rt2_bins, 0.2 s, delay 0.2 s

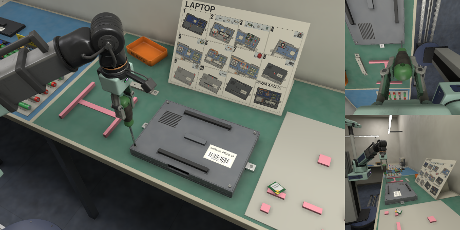R 391 -430 203, 0 0 -100, -100 0 0, 31. Base. Camera -59 -847 820, 58 35 -74, 46 -88 -6

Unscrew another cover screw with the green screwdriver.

0 128 119 131 128 128 50 197 128 128 128
